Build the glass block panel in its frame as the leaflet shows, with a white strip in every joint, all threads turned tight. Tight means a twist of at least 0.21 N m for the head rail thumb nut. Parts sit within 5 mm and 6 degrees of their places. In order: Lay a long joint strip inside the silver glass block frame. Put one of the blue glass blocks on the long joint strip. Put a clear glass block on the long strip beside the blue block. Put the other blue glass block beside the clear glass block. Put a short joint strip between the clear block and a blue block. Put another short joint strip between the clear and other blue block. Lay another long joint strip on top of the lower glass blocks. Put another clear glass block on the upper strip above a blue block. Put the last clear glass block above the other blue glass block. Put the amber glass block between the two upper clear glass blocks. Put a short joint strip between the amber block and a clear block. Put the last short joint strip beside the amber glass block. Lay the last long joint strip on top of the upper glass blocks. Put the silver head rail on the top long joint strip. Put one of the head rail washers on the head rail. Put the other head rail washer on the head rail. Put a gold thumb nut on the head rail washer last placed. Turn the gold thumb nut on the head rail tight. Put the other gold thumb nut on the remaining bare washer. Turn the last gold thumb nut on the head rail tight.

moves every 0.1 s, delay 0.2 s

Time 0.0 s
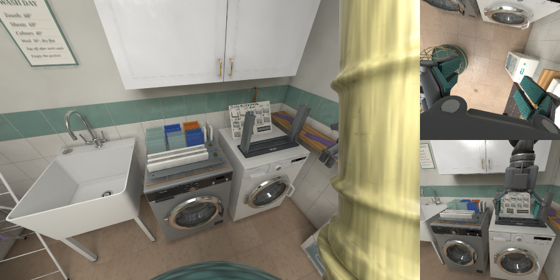C536 R629596350500600500599500517112e544463310 E490537

hold
R499500500
R497502501499499500500
R494505501498498501500
R490509502497496501500e503502503
R486513503495495501500e504502504
R482517504494494501500e503504507
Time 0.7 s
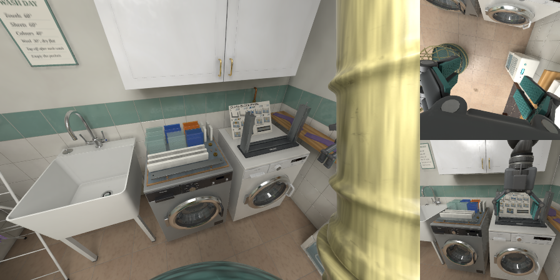C536 R628597350499600498598501519112e544464311 E490537

R479520505493492502500e503506509
R475523505491490502500e504507511
R471524504491489502500e504507512
R468526504490488503500e505507512
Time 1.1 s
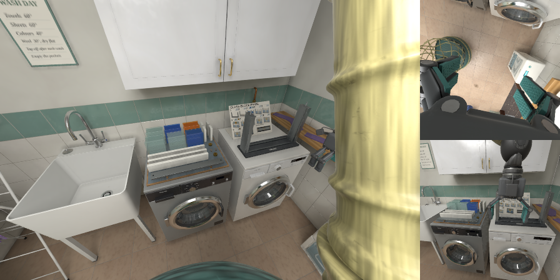C536 R620605352498599488595506529112e546466316 E490537

R465528503490486503500e506509513
R464529503490485502500e506510514
R461529503490484502500e506510514
R458528503490483503500e507511515
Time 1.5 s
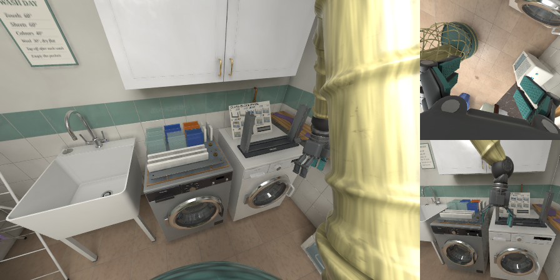C536 R605618354498596472588515546112e547471322 E490537

R455528503491482503500e507512515
R454528503492481503500e508512515
R453527502493480503500e508513515
R451524502494480503500e509513515
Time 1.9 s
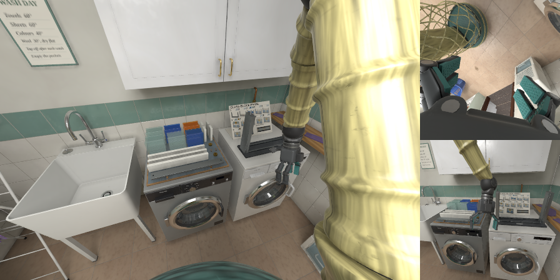C536 R587630355505591459572526565112e549476328 E490537

R448523502495480504500e509513515
R447521503497480504500e509513514
R445519503498479505500e509514514
R445516504500480506500e509513513
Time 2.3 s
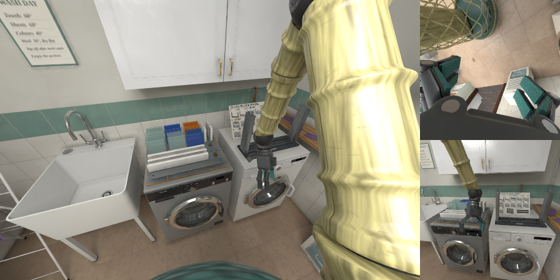C536 R565641357515587454547535581112e552482335 E490537

R444513503501481506500e509513513
R443510503502482506500e510513512
R443507503503482507500e510513511
R443504504504483508500e510512510
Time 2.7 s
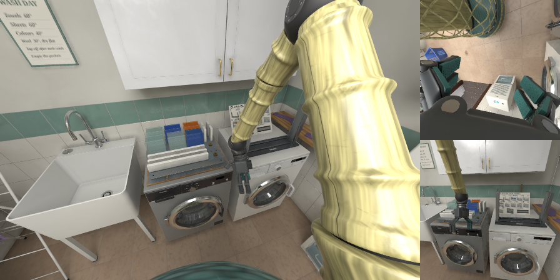C536 R540648358523588459518537591112e554488341 E490537

R444500503505485508500e510512510
R446497503506487509500e509511509
R449495502506488509500e508510508
R451493502506489509500e507510507
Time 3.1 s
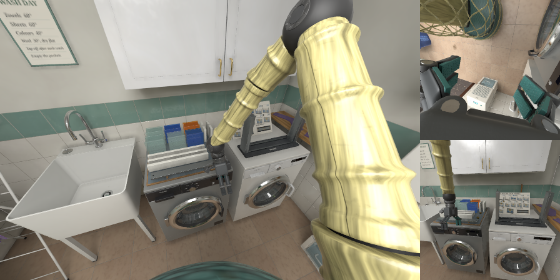C536 R516649360522593471490532594112e557493345 E490537

R455492502505490508500e508510507
R459490501505492508500e508509507
R464490501505493507500e507507505
R469490501504494507500e506506504
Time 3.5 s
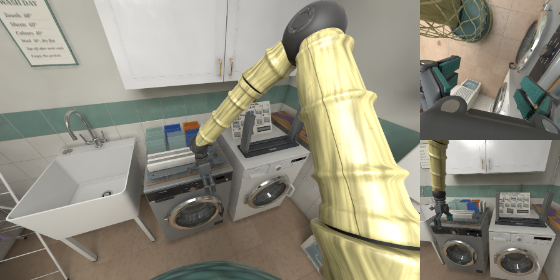C536 R495646361515597482471522593112e559497348 E490537

R474491500504495506500e506506504
R479491501503496505500e505504503
R484494500502498504500e503503502
R490496500502499502500e502502501
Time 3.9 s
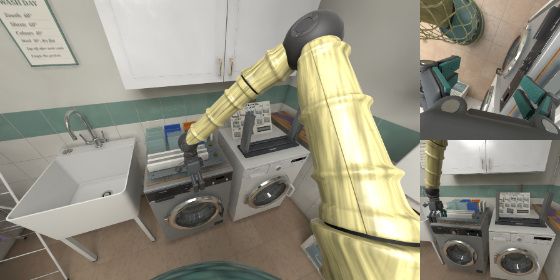C536 R482642362507599490461512591112e561500350 E490537

R495497500501499501500e502501501
hold
R500500500
hold
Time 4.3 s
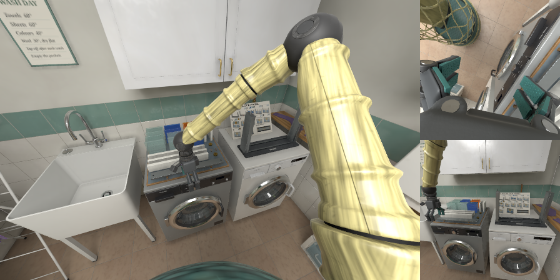C536 R478640362505600492459509591112e561500350 E490537

hold
B502500500
B509500500
B519500500
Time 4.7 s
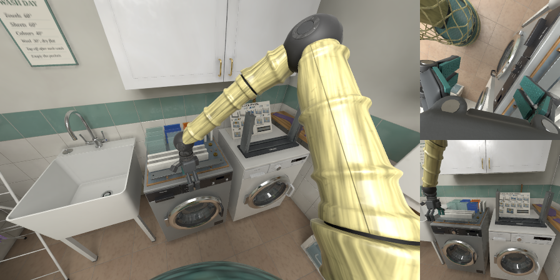C536 R478640362505600492459509591112e561500350 E490537

B530500499
B539500499
B547500499
B554500499
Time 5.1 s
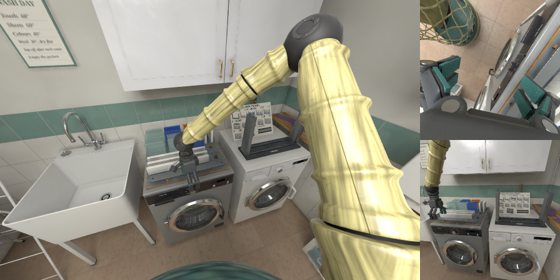C536 R478640362505600492459509591112e561500353 E490537

B558500499
B560500500
B561500500
B560500499
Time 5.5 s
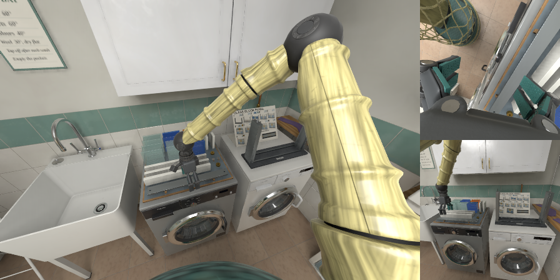C536 R478640362505600492459509591112e561500353 E490537

B555500499
B550500499
B542500499
B533500500
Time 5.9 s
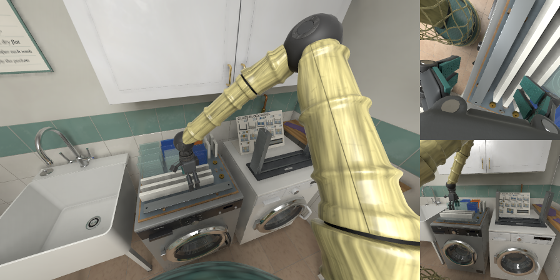C536 R478640362505600492459510591112e561500352 E490537

B524500500
B513500500
B504500495
B500500482
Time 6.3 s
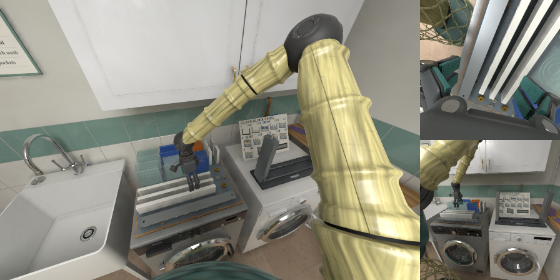C536 R478640362505600492459510591112e561500350 E490537

R501499498 B499500464
R502500500 B499500450
R503500501 B500500443
B500500444
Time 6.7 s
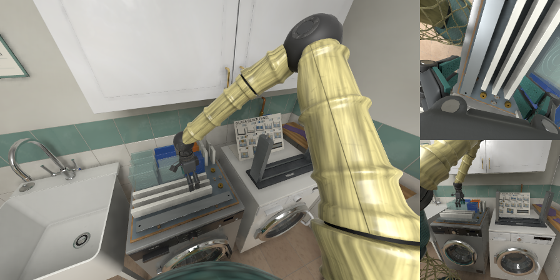C536 R478640362505600492459509591112e565500349 E490537

B499500453
B499500469
R498500500 B500500487
R497501500
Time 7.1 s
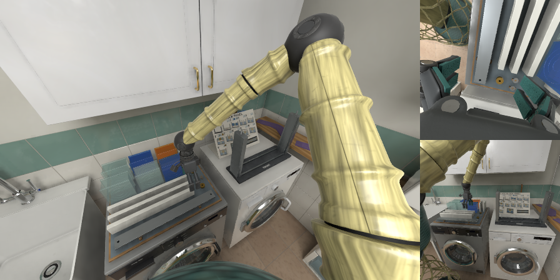C536 R478640362505600492459509591112e561500350 E490537

hold
hold
hold
R500499500
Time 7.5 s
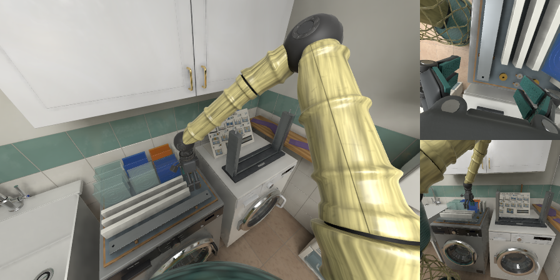C536 R478640362505600492459509591112e562500350 E490537

hold
hold
hold
hold
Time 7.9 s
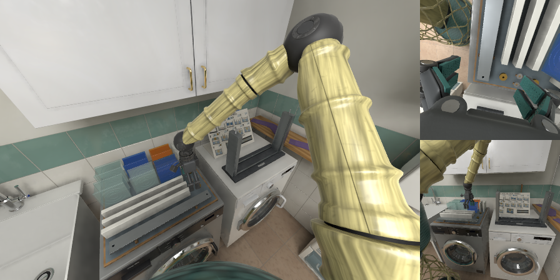C536 R478640362505600492459509591112e561500350 E490537

E500503
E503517
E507537
E509548
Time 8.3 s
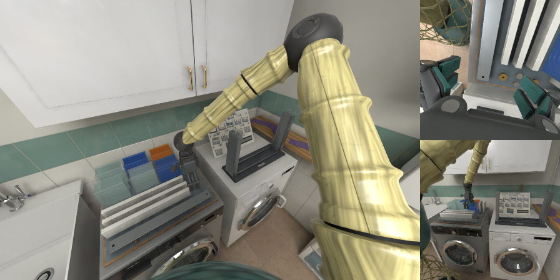C536 R478640362505600492459509591112e561500350 E490537

E507541
hold
hold
hold
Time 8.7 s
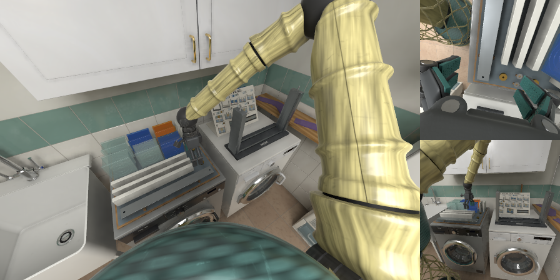C546 R482637365504600492463509592112e565497350 E492547

hold
hold
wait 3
R498501498500499500500e501503502
R495502496499498500500e502508505
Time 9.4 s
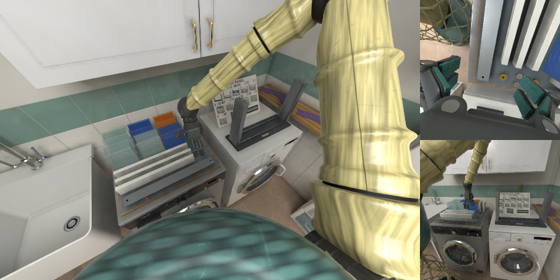C547 R483636366504600492463509592112e566496351 E492548

R492503495499498500500e504513509
R490503494499497500500e506517511
R488503493499496500500e507523513
R487503492499495500500e508527515
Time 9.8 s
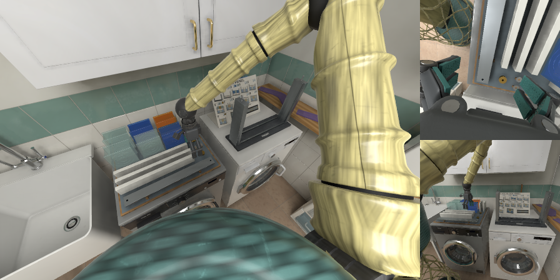C547 R480637364505599491460510591112e567500353 E492548

R486503493500495500500e509530516
R485502495500496501500e510534516
R485501497501497501500e512536516
R487500499502497501500e512537515
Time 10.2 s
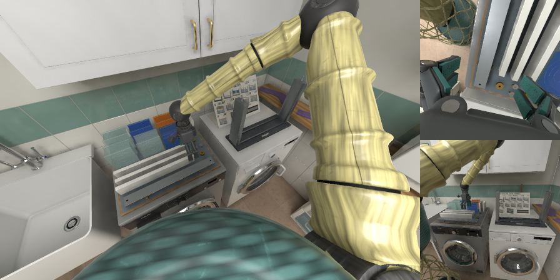C547 R474638361505599490453511588112e571515361 E492548

R488499500502498502500e513538513
R489498502502498502500e513537511
R491497506502499502500e512538510
R493497507503500502500e512535508
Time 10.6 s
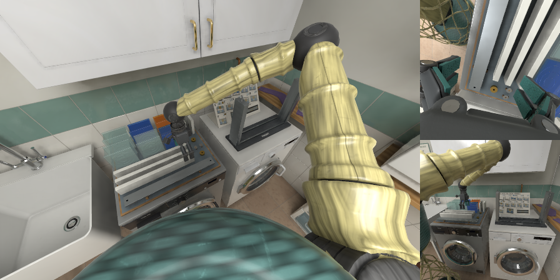C547 R469638361504600493450508586112e575527365 E492548

R495497508503501502500e511531506
R496497508503502501500e509528505
R498497507503502501500e507523503
R499498506502502501500e506518502
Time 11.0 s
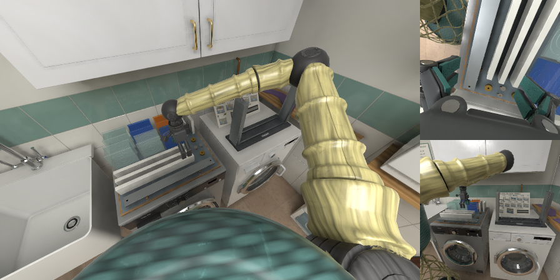C547 R466636365501600497451503587112e581545369 E492548

R499499504e504511501
R499499502501500500500e501507501
R499500500501500500500
hold
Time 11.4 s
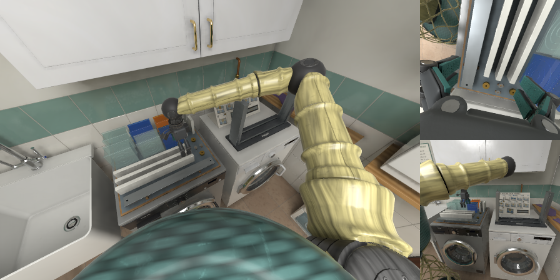C547 R466635367500600500452500588112e583550370 E492548

hold
hold
R491504495500500500460
R481509489500500500460
R471514483500500500460e468507506
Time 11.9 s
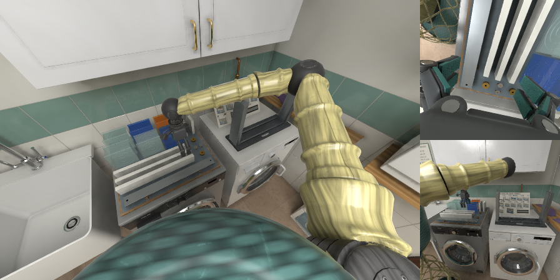C547 R465636367500600500452500588112e582551370 E492548

R464516480500499500460e463513507
R462518478500499500463e458513506
R462519478e456511504
R462519478e459512503
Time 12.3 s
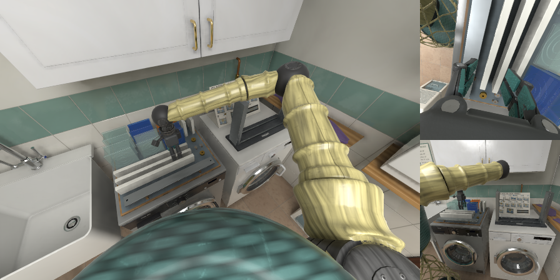C547 R452642359500600500452500588055e566555373 E492548

R464518479e460513501
R472521483500500501500e469514500
R480523488e479515500
R490525494e487516500
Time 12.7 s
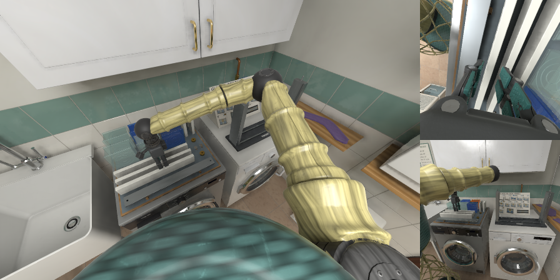C547 R436650351500600500452500588036e549561374 E492548

R496526497e492516500
R498523499e495513500
R500518499e497510500
R501509500e500507500
